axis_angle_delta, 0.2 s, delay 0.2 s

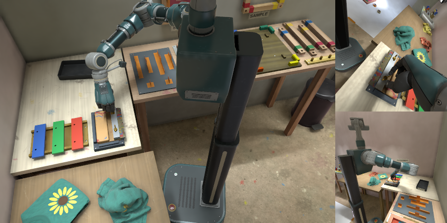R 417 -56 95, 5 -13 -99, -38 91 -14, 6, tips 15 32 125, 15 63 125, 7 43 74, -10 40 66, -21 39 59. Base. Camera 60 687 1005, 9 -63 -77, -99 -12 -1

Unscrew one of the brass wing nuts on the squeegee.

position: 0.0 0.1 0.0; rotation: 0.01 0.00 -1.00 50.7; thumb: 0.0 0.0 0.0; index: 0.0 0.0 0.0; middle: 0.0 0.0 0.0; ring: 0.0 0.0 0.0; little: 0.0 0.0 0.0
base: 0.0 0.0 0.0
